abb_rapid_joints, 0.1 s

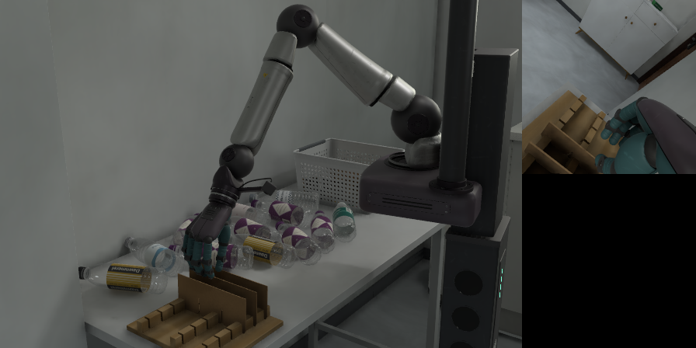R joints -20 52 32 102 -139 -5 89, 363 428 888, 0 2 -100, 7 100 2, 20, tips 15 29 124, 21 64 125, 4 64 125, -12 65 122, -28 67 109. Torso joints 736. Base. Camera -303 1418 1453, 46 -84 -29, -88 -48 -2
MoveAbsJ [-20.1,51.9,32.4,102.4,-138.9,-5.3,89.5], vmax, fine, tool0;
g_MoveTo 19.9;
Set_thumb [14.7,29.2,124.4];
Set_index [20.9,64.0,125.4];
Set_middle [4.3,64.1,125.4];
Set_ring [-12.1,65.3,121.7];
Set_little [-27.6,66.9,108.8];
Set_torso [736.0];
Set_base [0.0,0.0,0.0];

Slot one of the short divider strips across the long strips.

MoveAbsJ [-19.1,53.9,33.7,102.2,-139.3,-3.6,88.3], vmax, fine, tool0;
g_MoveTo 19.6;
Set_thumb [14.8,29.1,124.4];
Set_little [-27.5,67.0,108.8];
